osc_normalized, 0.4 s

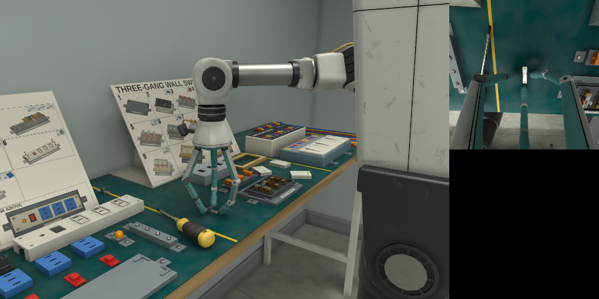R 433 -226 15, 0 0 -100, -45 -89 0, 33, tips 0 -22 200, 19 11 199, -21 12 199. Base. Camera -28 353 359, 57 -77 -27, -80 -59 1

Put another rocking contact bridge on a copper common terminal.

[0.000, 0.000, 0.000, 0.000, 0.000, 0.000, 0.70, 0.000, 0.025, 0.000, -0.034, -0.019, -0.006, 0.000, 0.000, 0.000, 0.000, 0.000, 0.000]
